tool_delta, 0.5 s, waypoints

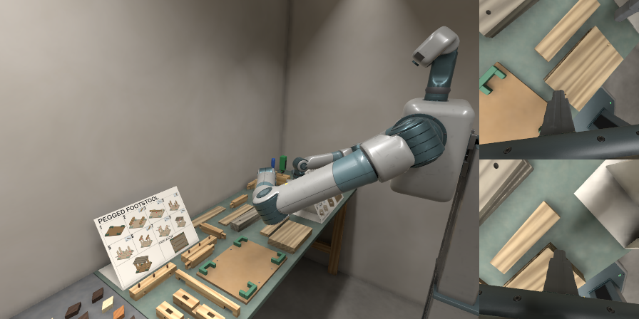R 313 727 1364, -7 99 -10, 100 7 0, 0. L 172 684 1161, 19 97 15, 94 -22 25, 0. Base. Camera 823, 0 31 95, 100 -1 0

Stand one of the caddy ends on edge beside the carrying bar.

R500501505500500500500 L482473522505506467501 B500500500
